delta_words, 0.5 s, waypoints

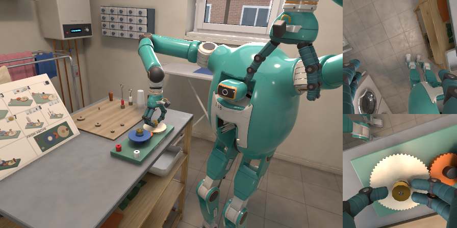R -51 486 925, 1 100 -5, -63 -3 -78, 34, tips 0 -26 129, 12 25 131, -12 25 131. L 249 136 482, 0 100 0, -65 0 76, 126, tips 0 75 145, 12 -74 147, -12 -74 147. Base. Camera 540, 2 42 91, 100 -5 0

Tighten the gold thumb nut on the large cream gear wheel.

R left 2 up 1 ccw 62 tipleft 3 open 1t500500500i500500500m500500500 L up 1 tipaway 0 B500500500
